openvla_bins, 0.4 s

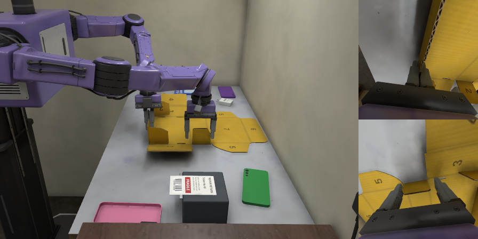R 73 52 1058, -1 90 43, -100 -1 -1, 80. L -112 26 1130, 3 98 20, 100 -3 0, 7. Base. Camera 548, 1 -90 -43

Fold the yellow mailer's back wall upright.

116 118 123 128 128 128 215 128 128 128 128 128 128 0 128 128 128
